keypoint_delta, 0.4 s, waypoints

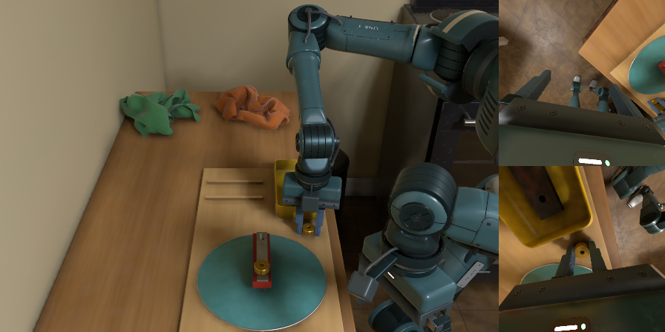R 117 728 834, -1 100 0, 99 0 -17, 26. L 181 559 448, 0 100 0, -44 0 90, 110. Base. Camera 752, 0 57 82, 100 1 0

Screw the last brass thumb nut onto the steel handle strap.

R500475500506500492494500508 B500500500
